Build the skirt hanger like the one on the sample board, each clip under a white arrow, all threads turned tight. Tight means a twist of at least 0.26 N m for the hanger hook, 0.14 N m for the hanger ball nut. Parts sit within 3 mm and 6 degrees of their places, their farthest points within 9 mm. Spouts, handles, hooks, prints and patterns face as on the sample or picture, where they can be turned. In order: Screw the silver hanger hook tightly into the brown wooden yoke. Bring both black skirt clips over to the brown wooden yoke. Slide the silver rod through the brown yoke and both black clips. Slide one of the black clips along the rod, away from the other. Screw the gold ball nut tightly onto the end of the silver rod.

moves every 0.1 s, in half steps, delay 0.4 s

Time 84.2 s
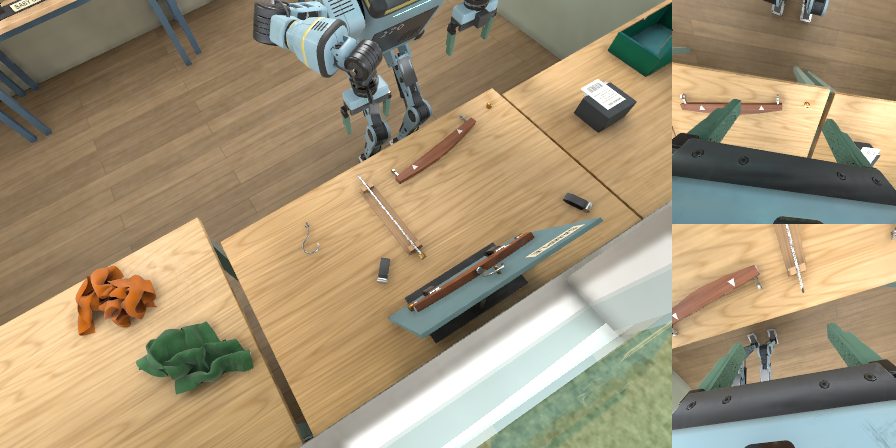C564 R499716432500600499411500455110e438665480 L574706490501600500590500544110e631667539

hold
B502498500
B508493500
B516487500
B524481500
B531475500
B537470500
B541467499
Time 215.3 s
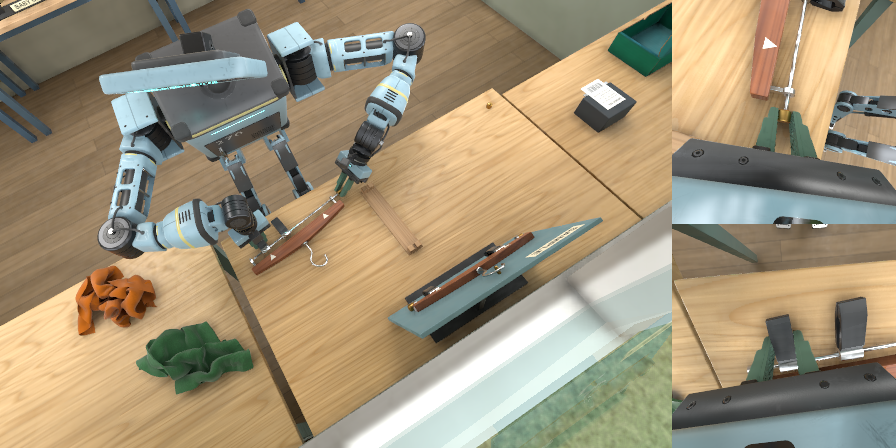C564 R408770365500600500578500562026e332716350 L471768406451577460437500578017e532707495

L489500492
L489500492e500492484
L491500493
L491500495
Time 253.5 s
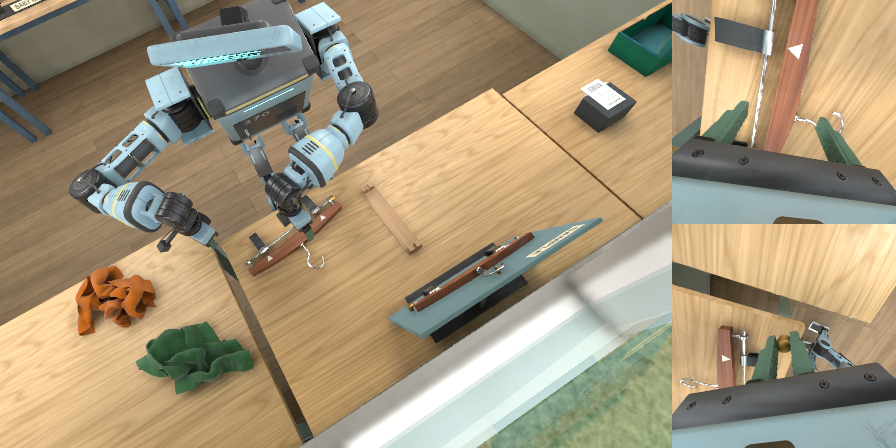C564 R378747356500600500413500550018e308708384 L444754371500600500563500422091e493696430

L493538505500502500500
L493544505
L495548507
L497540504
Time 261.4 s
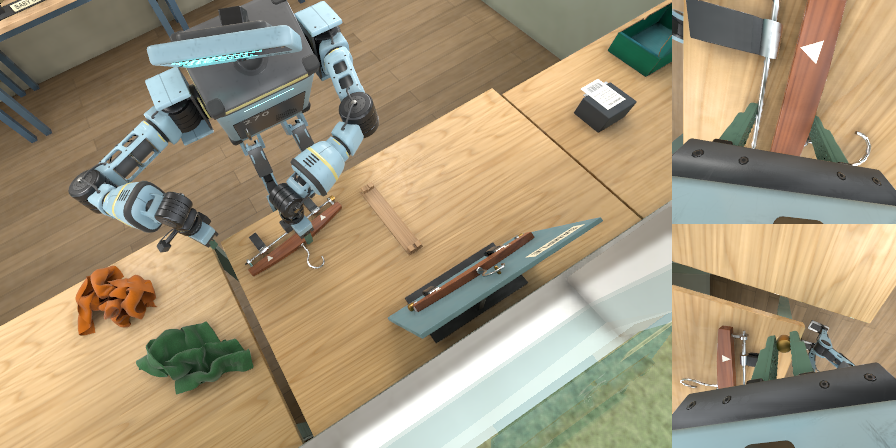C564 R378747356500600500413500550018e308708384 L442770372501600500562500422068e493705429

R500454500500500500500e508478501 L502452500e491498509
R500458500e506476503 L500458500e487490508
R500462502e505474505 L498462500e484488510
R502462502e507474505 L498462502e482490512
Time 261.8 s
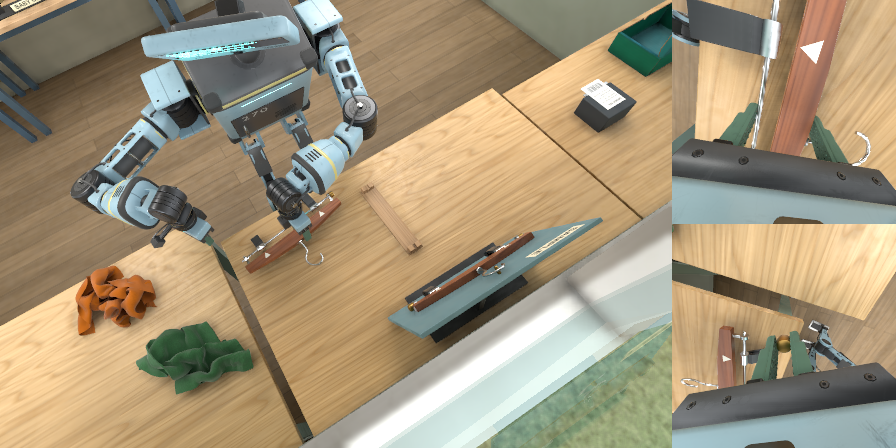C564 R378737356501600499413501550018e310707383 L442760372501600499562499422068e493709430

R500472500e507478507 L500470502e480494515
R500490500502500500500e505490507 L500488502502500500500e478508515
Re504502503 L498502502e482516510
R500506500
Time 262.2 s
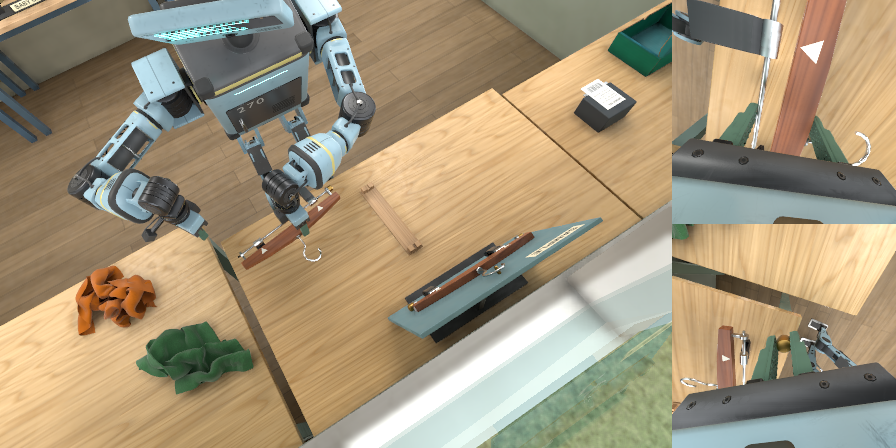C564 R378728356501600499413501550018e311701384 L442751372501600499562499422068e489706433

L500496500
hold
hold
hold
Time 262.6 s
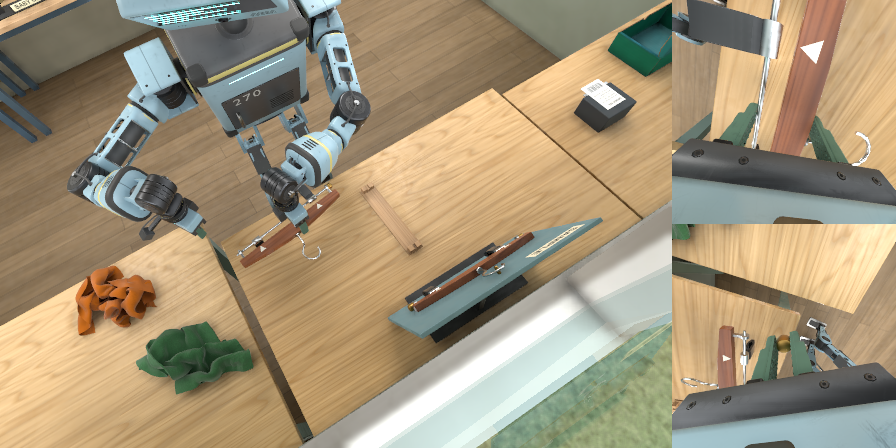C564 R378728356500600500413500550018e312701385 L442751372500600500562500421068e486709435

hold
hold
hold
hold
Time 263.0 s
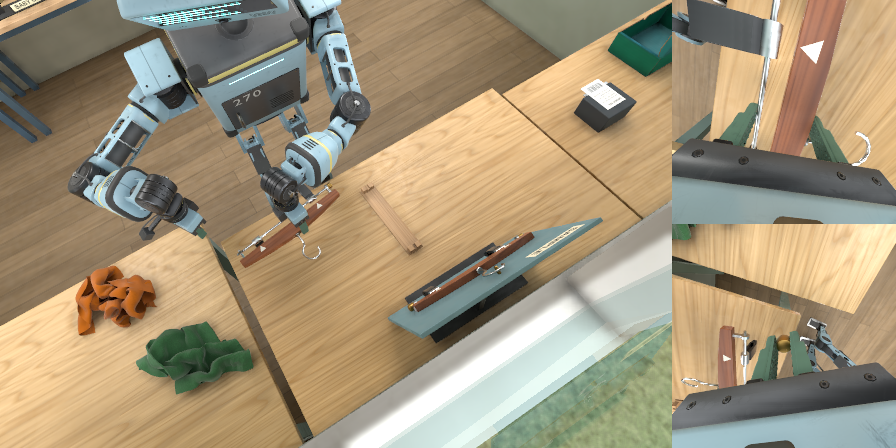C564 R378727356500600500413501550018e312701385 L442750372501600500562500421068e486708434

hold
hold
L502496500
R508496503503500496500 L507494505
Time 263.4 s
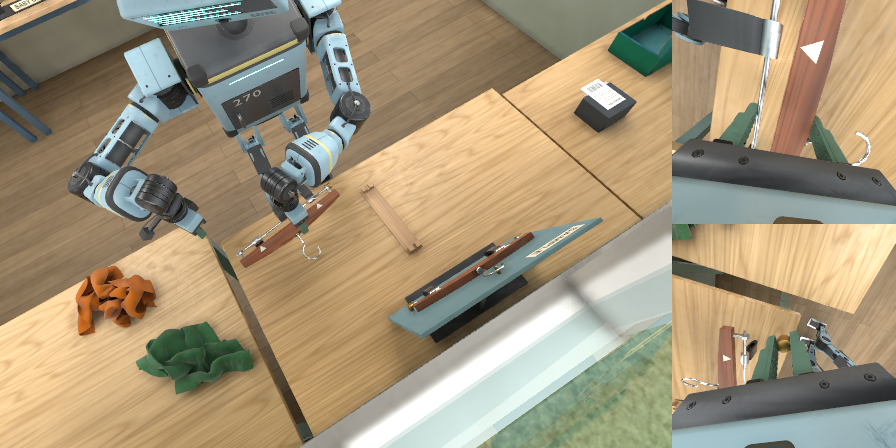C564 R378727356500600500413501550018e312700385 L442750372501600500562500421068e486708434

R517494507507498493500e505492497 L513488510
R533490513512494488500e507486493 L526480518498498500500
R548486519515492482500e511484492 L537470525496498499500e553488514
R561486523520492477500e516488488 L548466533496498497500e570470518
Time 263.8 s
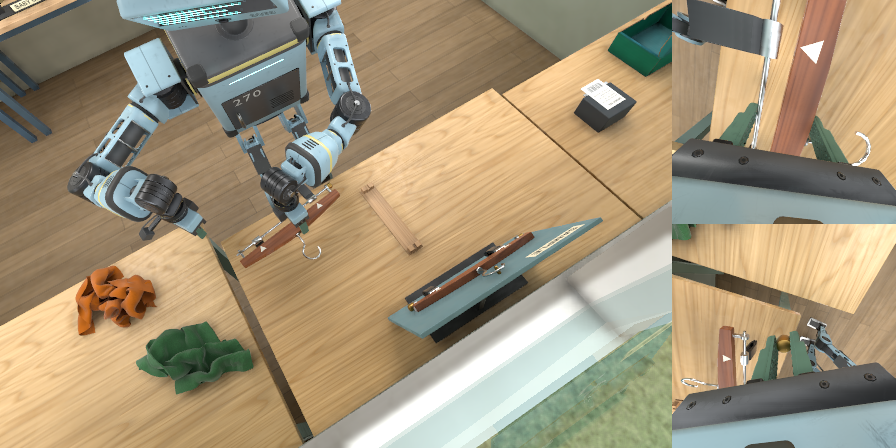C564 R378727356501600500413501550018e312701385 L443750373501600500562500421068e487708435

R569480526522490473500 L555458538496498497500e576456521
R571482526522490471500 L559460541498498498500e575460527
R571478526523490469500 L559456541496498497500e570454530
R569480526523490469500 L557458540496498497500e568454534
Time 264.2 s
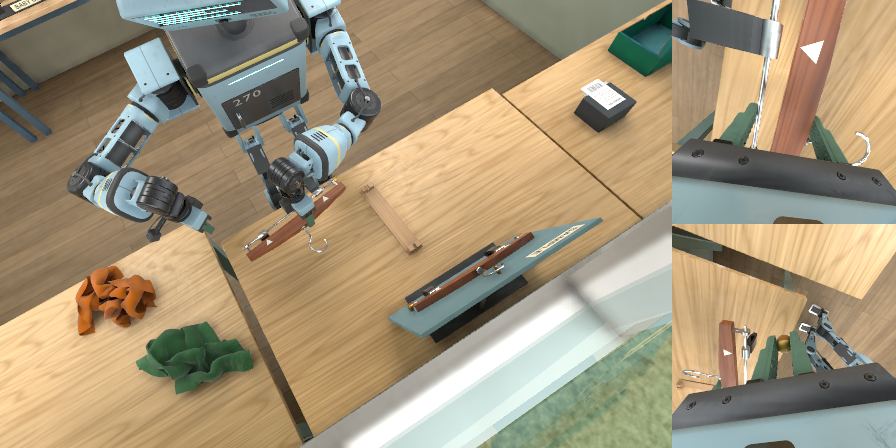C564 R388725360514598511411507546018e315697383 L450744378502600497563497422068e497706438

R569478526521490469500 L557458540496498497500e565450538
R571478526521490469500 L559458541496500497500e559458539
R569476526521492469500 L559456541496498497500
R569478526521492469500 L559458541498498498500e550472544
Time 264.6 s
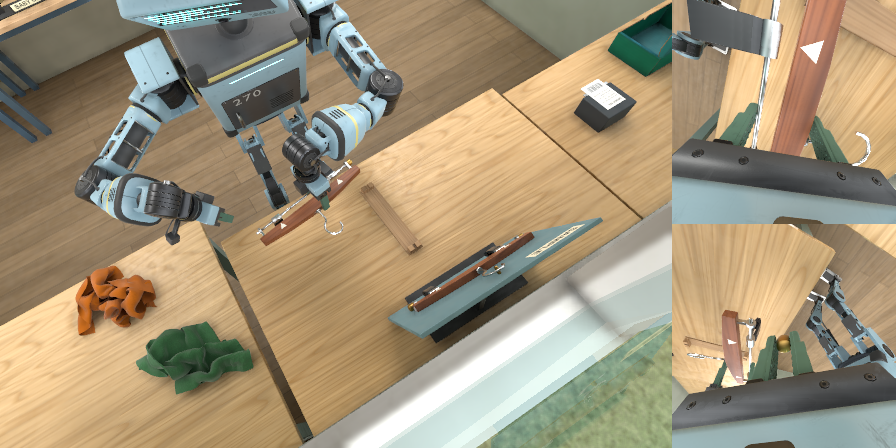C564 R403720366533590529411519541018e321700380 L462736387504600495564494423068e513697444

R569476526519492466500 L557458539496498497500e548456547
R569476526519492466500 L557458539496498497500e545458551
R567474524519494466500 L559458541496498497500
R567476524519494468500 L559458541497498495500
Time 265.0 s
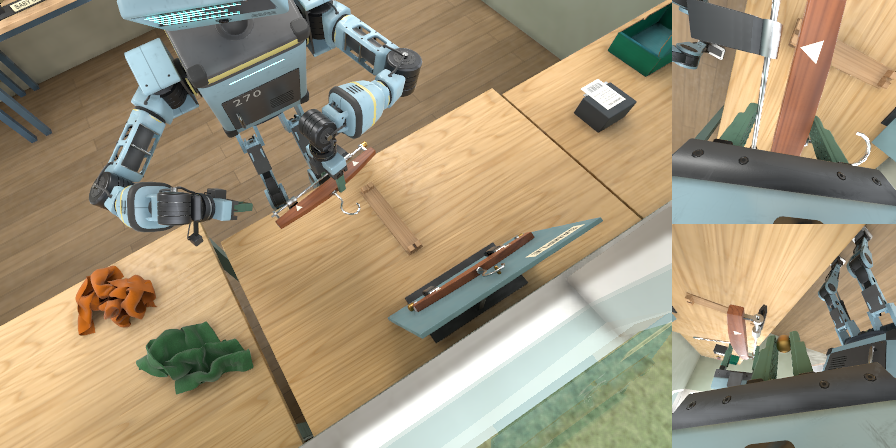C564 R418716371549575545414533539018e328705378 L475728396506600492565490424068e525689453

R567476524519494466500 L559458541e538470556
R567474524519496466500 L557456540496500497500e536458562
R565474524519496466500 L559458541496498497500e533468563
R565472524517496466500 L557456540496498497500e528476561
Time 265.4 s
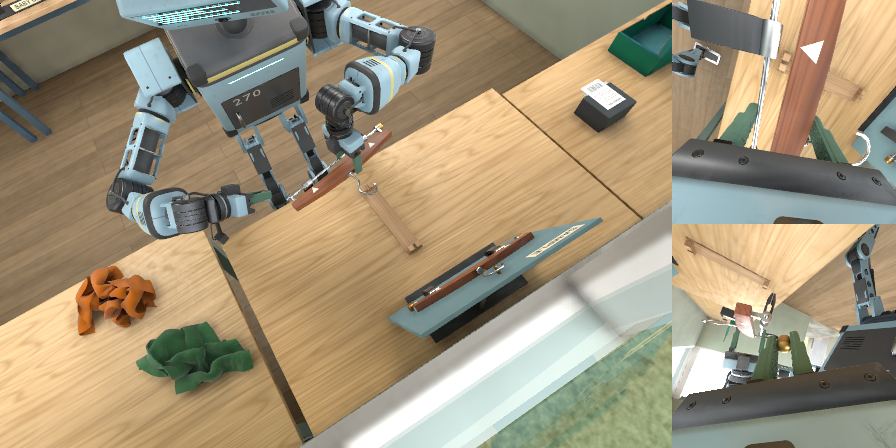C564 R433711376562554557422548540018e336712378 L487719404508599490565487425068e534683465

R566476522517498466500 L559460541496498497500
R564472521517498466500 L559456539495498495500
R559478523514500470500 L557462540
R553480524512500475500 L549464535496498497500
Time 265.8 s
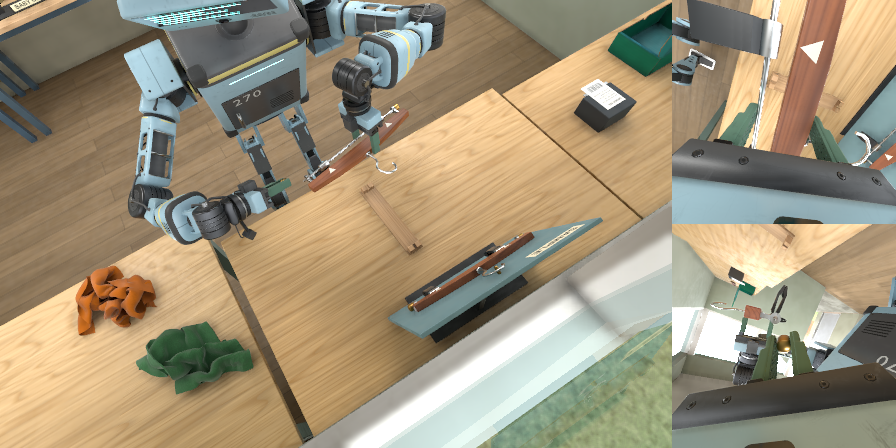C564 R447705381570529565434560545018e346720379 L499711413510599487566484426068e541676478

R544486520509500481500 L542468530
R533492521506500489500 L529476520498498498500
R525496520 L518486513
R520498519 L509492505
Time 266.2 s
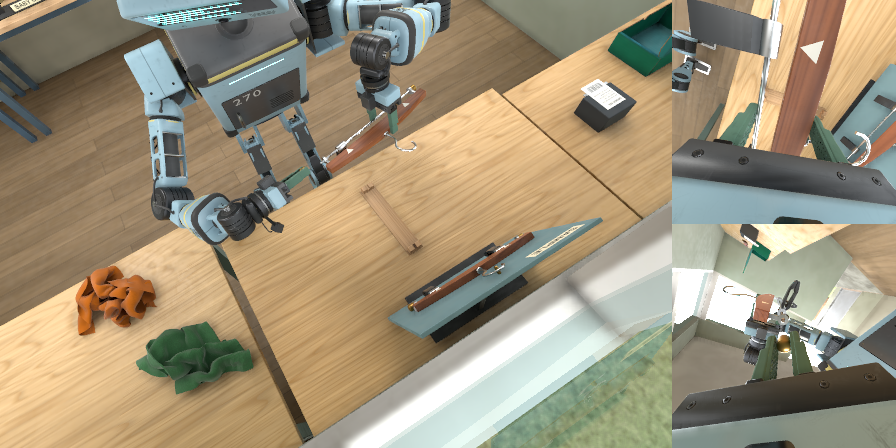C564 R460700386574506567448568551018e357728382 L511703422513598484566480428068e546675490

R518500517
R512500512
R507500507 L498498500
hold
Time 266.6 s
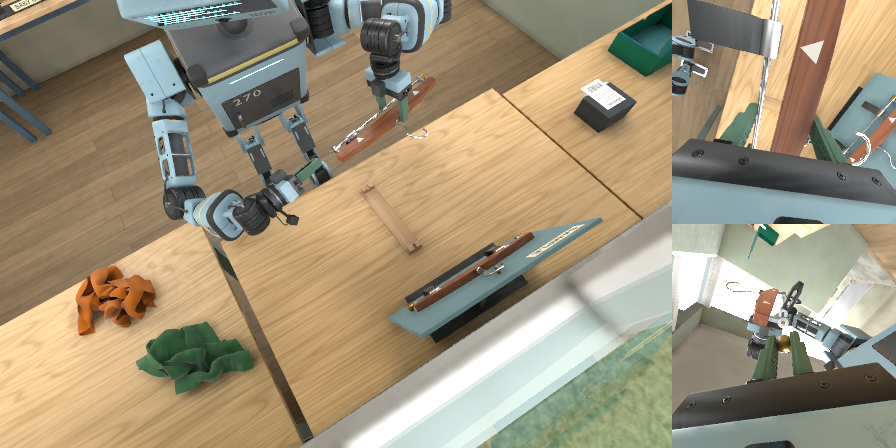C564 R466699390574500567451569553018e362730384 L516700425514598484566479428068e547674495

hold
R500500500
hold
hold
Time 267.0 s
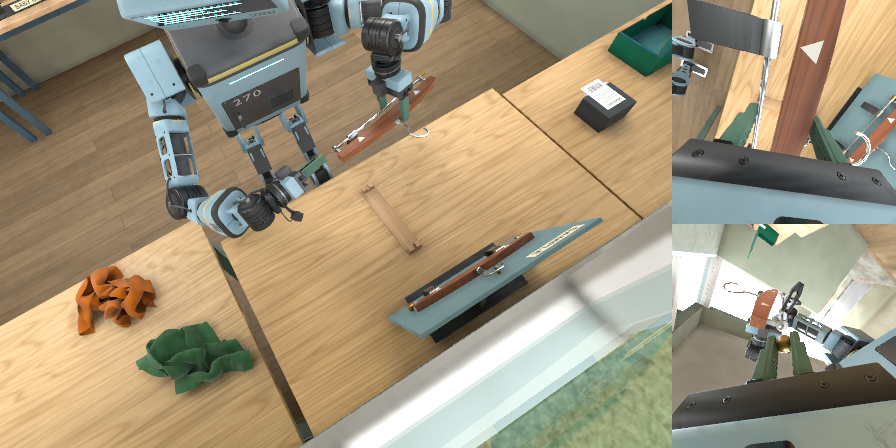C564 R468699392574500567451569553018e363730384 L516700425514598484566479428068e547674494

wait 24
R502500500
R506500503
R512500504
R514502504
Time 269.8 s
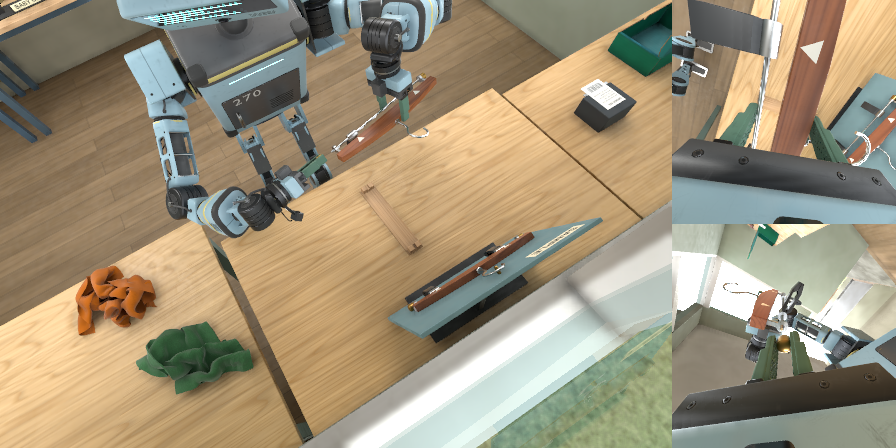C564 R468699392574500567451569553018e363730384 L516700425514598484566479428068e547674494

R513502506
R509502505
R506500503
hold
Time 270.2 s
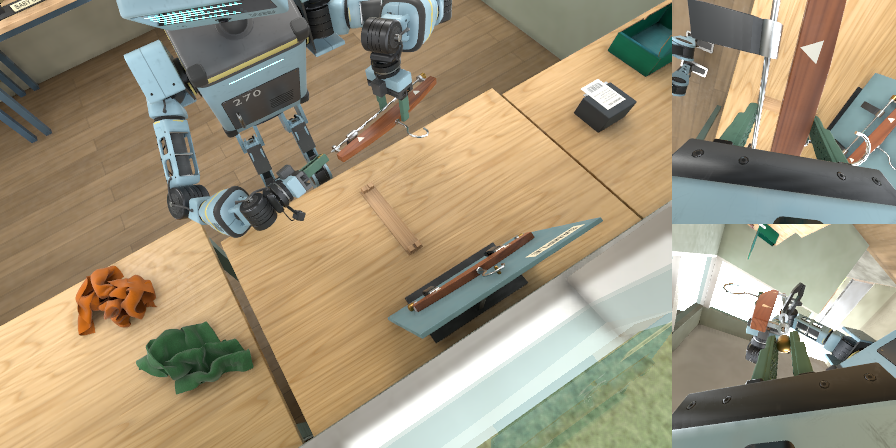C564 R470699392574500567451569553018e365730384 L516700425514598484566479428068e547674494

hold
hold
hold
hold
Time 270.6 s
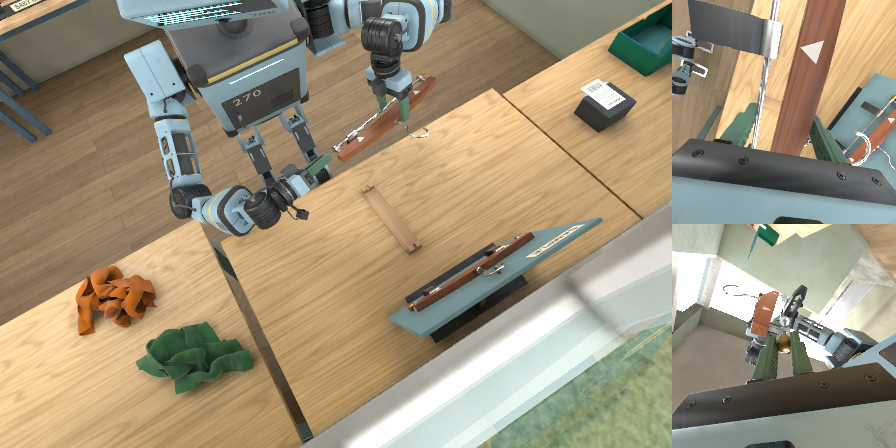C564 R472700393574500567451569553018e366730384 L516700425514598484566479428068e547674494

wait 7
R502500502
R503498505
R505498507
R505498507
R505500507
R507500507
R507502505
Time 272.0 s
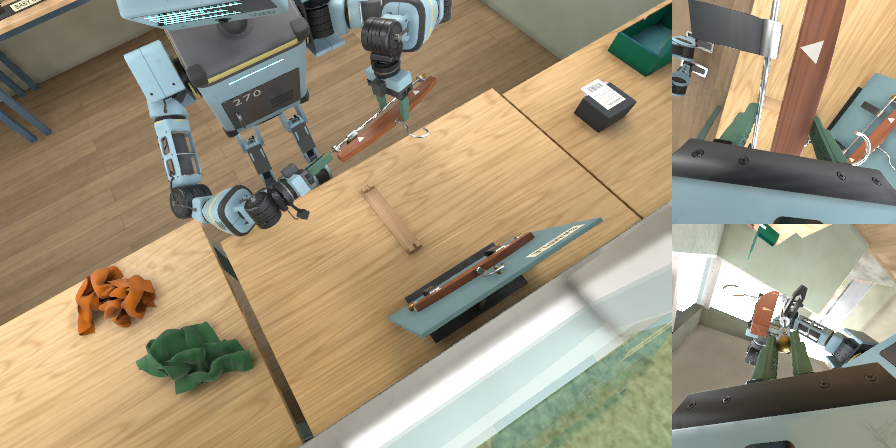C564 R472700394574500567451569553018e367730385 L516700425514598484566479428068e547674494

R507504505
R507504505
R507502505
R507500505
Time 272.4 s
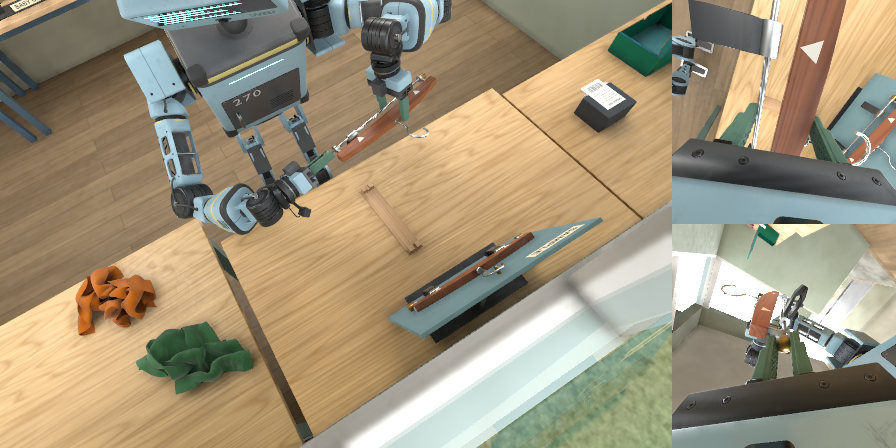C564 R474700395574500567451569553018e368730385 L516700425514598484566479428068e547674494

R505498507
hold
hold
R503500505 L496498499
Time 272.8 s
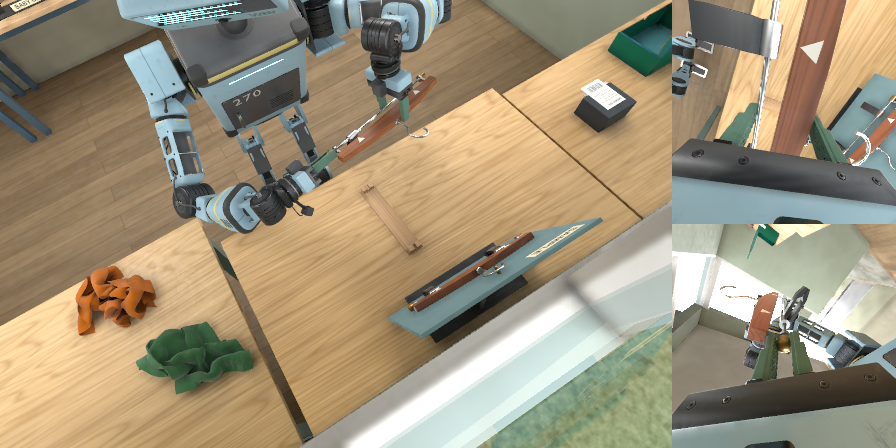C564 R475700396574500568451569553018e369731385 L516700425514598484567479428068e547674494

hold
hold
hold
hold
hold
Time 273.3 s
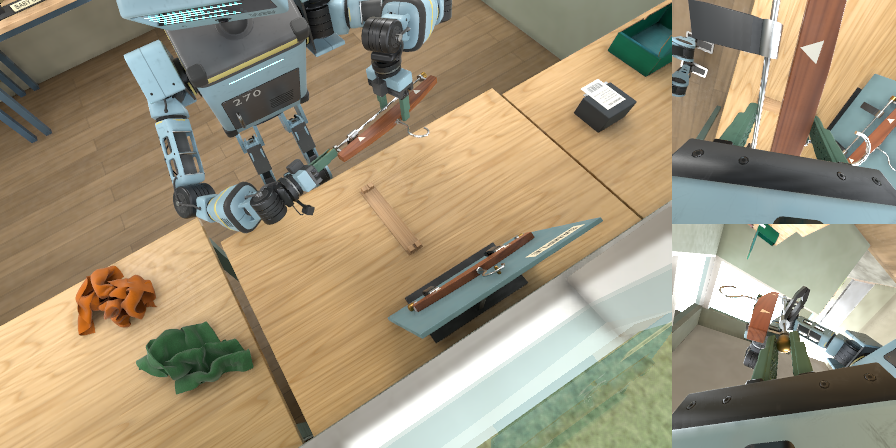C564 R475700396574500567451569553018e369731385 L516700425514598484567479428068e547674495

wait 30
R501500504514500516500
R502500502534500533500
R500500502553500550500e486478484
R500500502570500565500
R498500502577500572500
R500500502578500574500
R500500502578500574500
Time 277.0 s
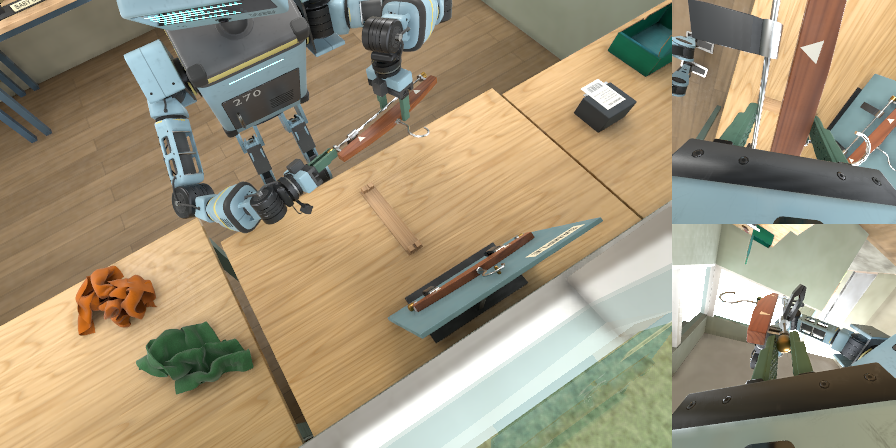C564 R475700396574500568442551563018e367728383 L516700425514598484567479428068e547674495

R500500502577500572500
R500500502577500572500
R500500502578500574500e486462484
R500500502578500574500
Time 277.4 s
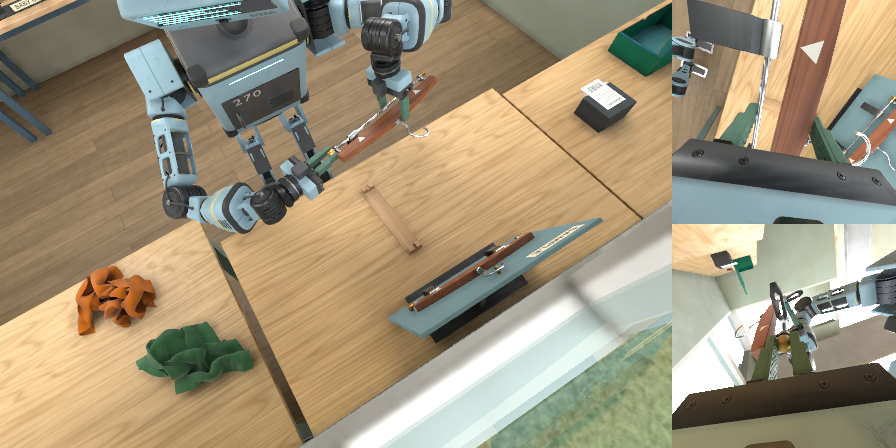C564 R475700396574500568434477572018e364723380 L516700425514598484567479429068e547674495

R500500500578502574500
R500500500578502574500
R500500500577500572500
R502500500577500572500
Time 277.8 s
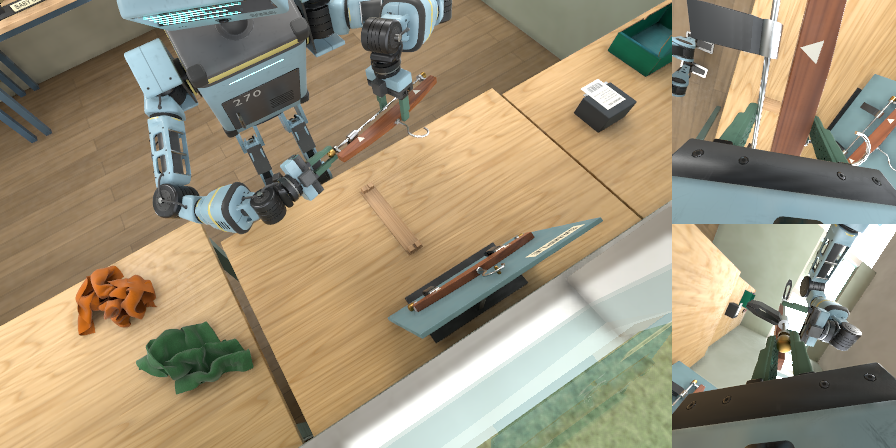C564 R475700396574500568464415539018e361716377 L516700425514598484567479428068e547674494

R500500500576502574500
R500500500576502574500e494454489
R500502500576502574500
R502502500576502574500
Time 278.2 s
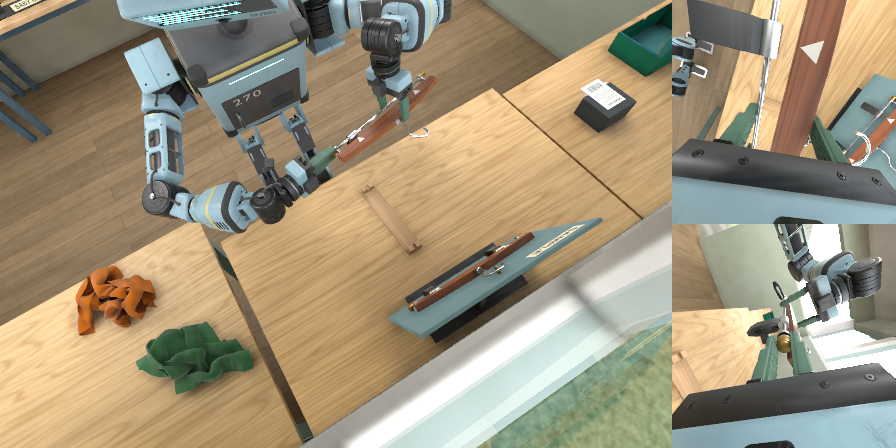C564 R475700396573500568516403483018e360709375 L516700425515598484567479428068e547674494

R500502500576500574500
R500502498576500574500 L498496500498500502500
R498502498576502574500
R496502497576502574500
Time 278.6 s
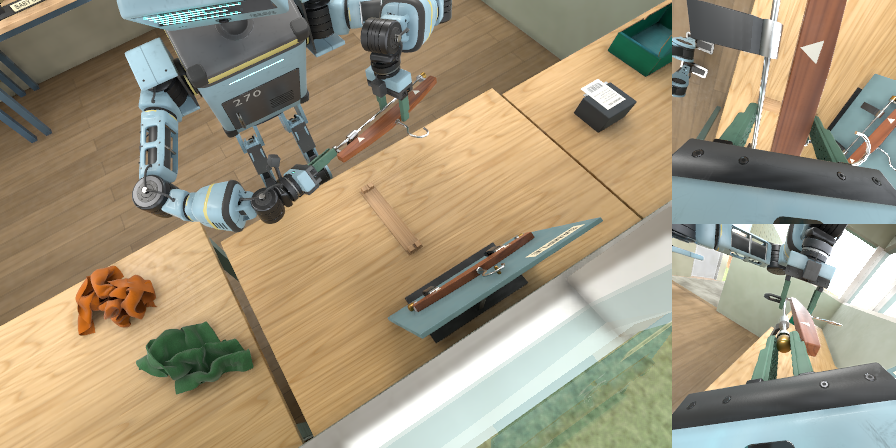C564 R475700397574500568557448437018e359700373 L516700425514598484566479428068e547674494

R497502495575502571500
R495502493560500559500
R495502493542500542500
R497502495523502523500
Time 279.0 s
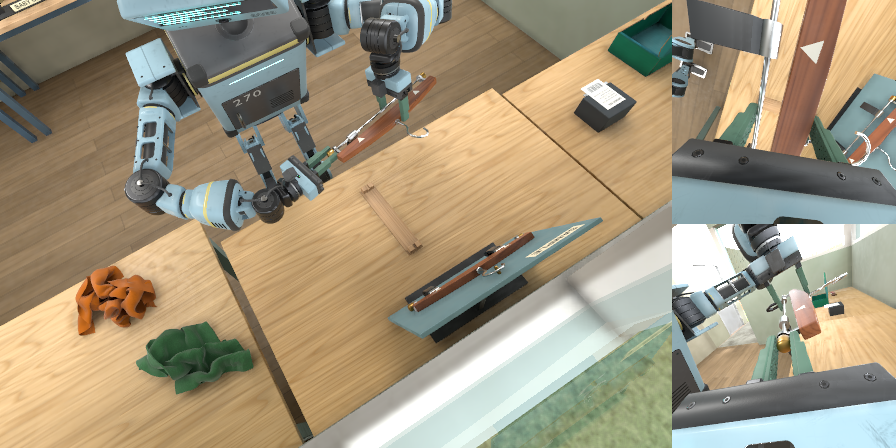C564 R475700396574500567566523428018e359692372 L516700425515598484566478428068e547674494

hold
R497502495
hold
hold
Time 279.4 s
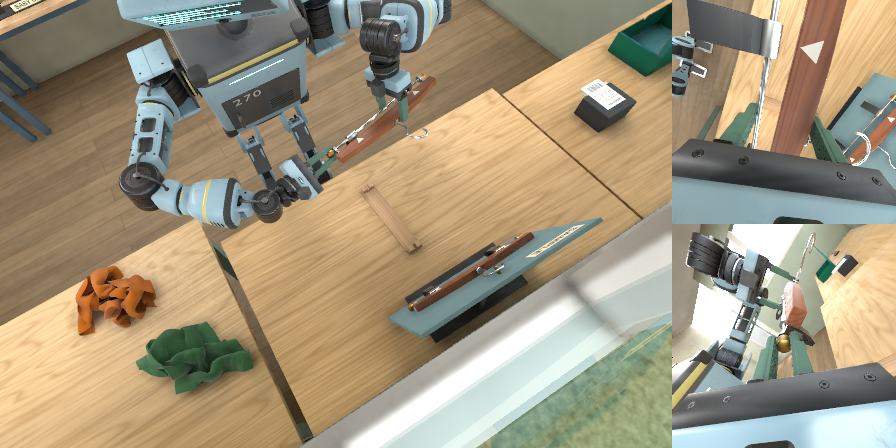C564 R475700396574500568548571448018e359687372 L516700425515598484566478428068e547674494

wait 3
R497502495498500502510
R497502495498500502506
hold
hold
R496500497
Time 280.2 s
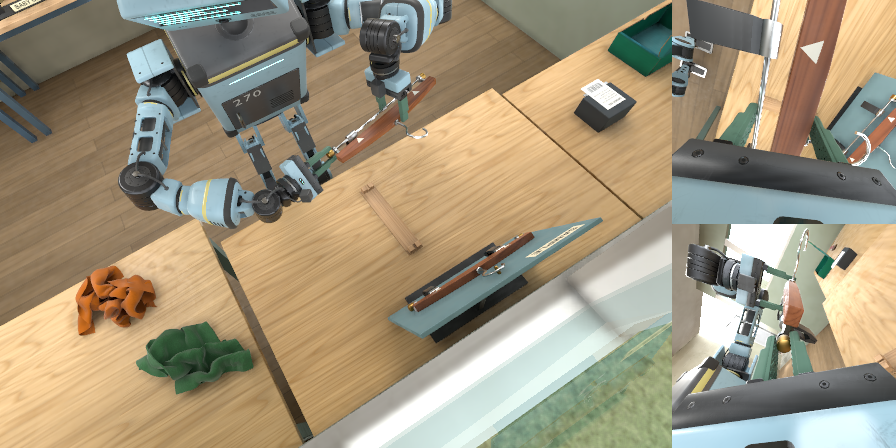C564 R475700396574500568546573450019e360687372 L516700425515598484566478428068e547674494

R489500492e490494501
R487500490491500491511e488498500
R493500495477500478500
R498502500457500462500
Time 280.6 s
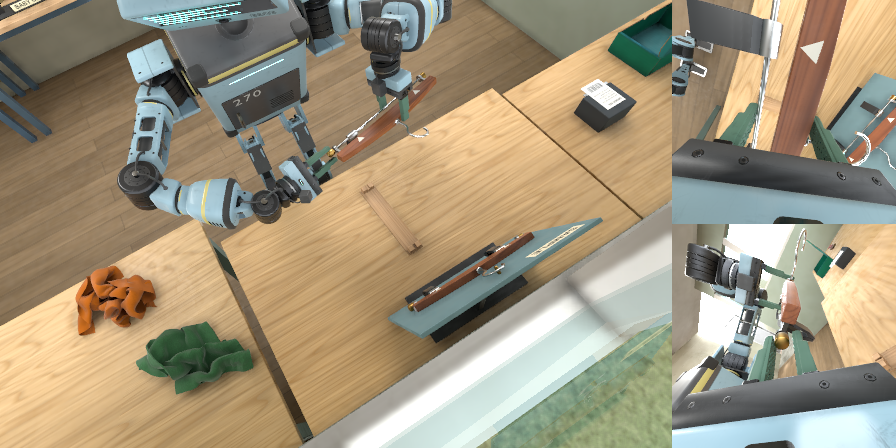C564 R474700395574501568546573449024e359687372 L516700425514598484566478428068e547674495

R502498502438498443500
R500500502427498431500
R500500500423498428500
R500498500423500428500
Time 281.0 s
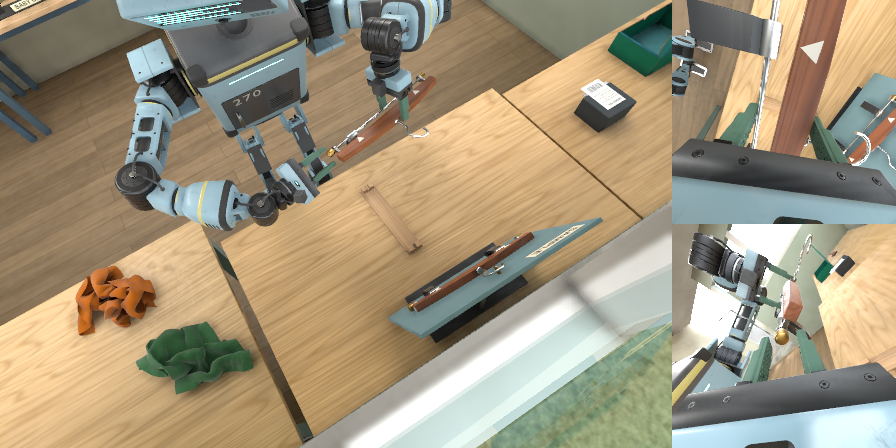C564 R472700394574501567556555438035e357688372 L516700425514598484566478428068e547674495

R500498500423500428500
R500500500423500428500
R500500500421500428500e501532504
R500500502423500428500
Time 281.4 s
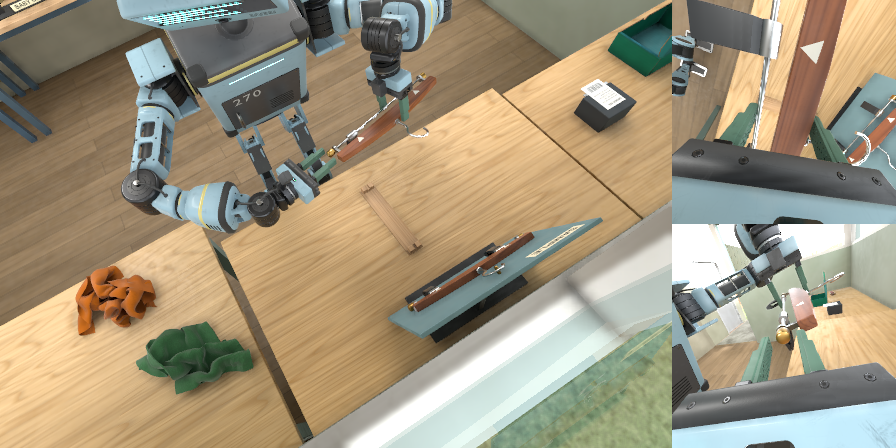C564 R472700394574501568567482427035e357697372 L516700425514598484566478428068e547674495

R500498502423498428500
R500498500423498428500
R500500500423500430500
R500500500423500428500
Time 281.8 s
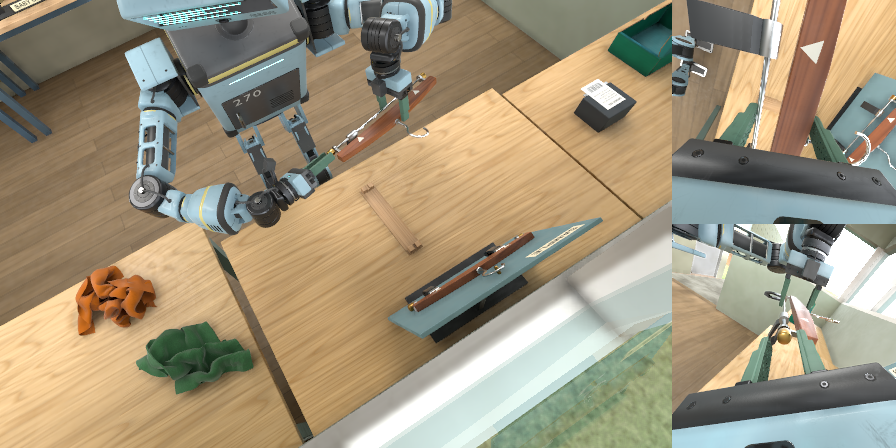C564 R472700394574500567539418458035e357705373 L516700425514598484566478428068e547674495

R500498502421500428500
R500500500423500428500
R500500500423500428500e510528512
R500500500423498428500
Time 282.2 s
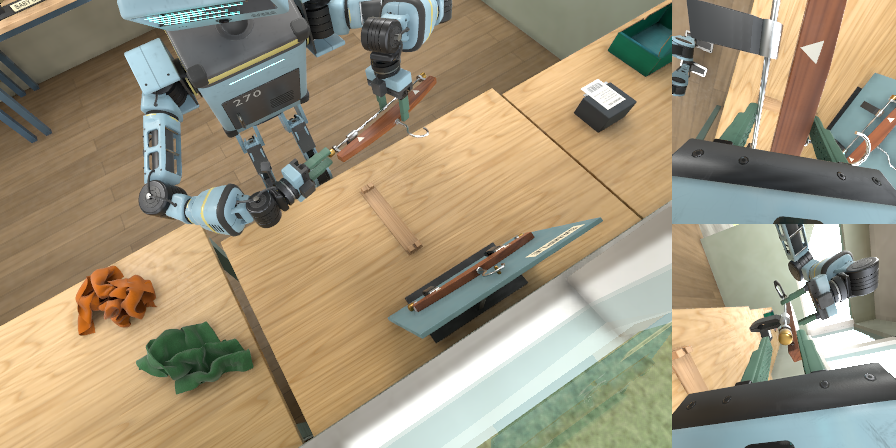C564 R472700394574501568489401512035e359713376 L516700425514598484566478428068e547674495

R500498500423498428500
R500500500423500428500
R500500500421500428500
R500500502421500428500
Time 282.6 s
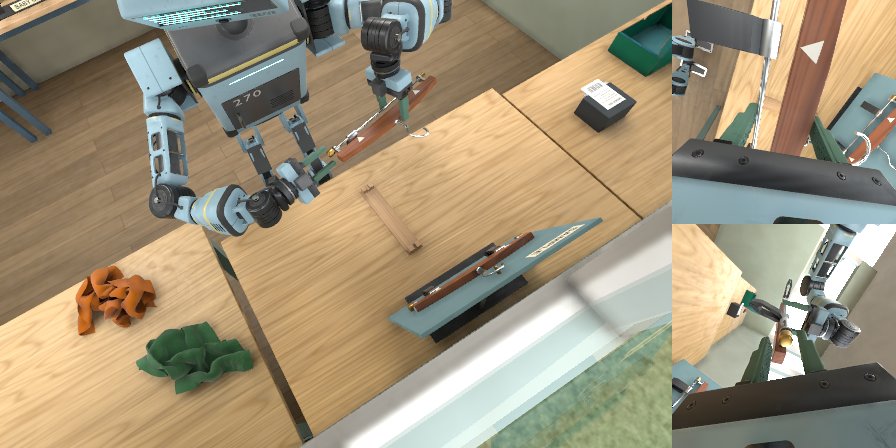C564 R472700394574501568446441560035e361719378 L516699425514598484566478428068e547674495

R500500502423500428500
R500498500423500428500
R500498500421498428500e514518512
R500500500421498430500
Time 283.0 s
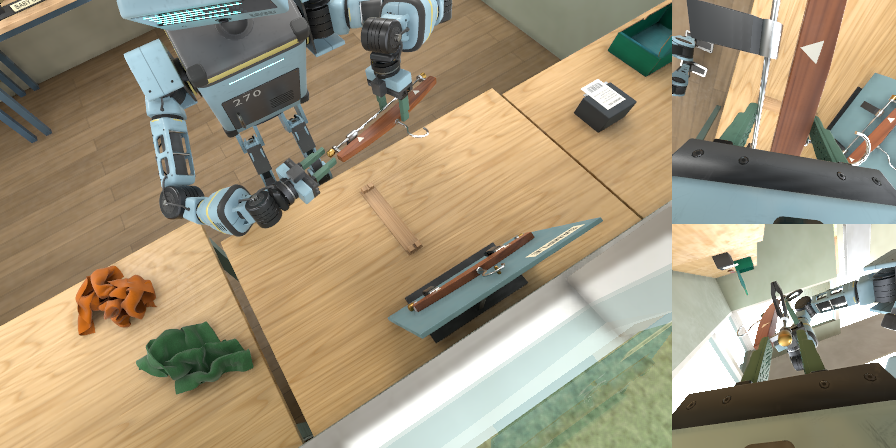C564 R472700394574501568433515573035e364726382 L516700425514598484566478428068e547674495

R500500500423500430500
R500500500423500428500
R500500502421498428500
R500500500430498437500
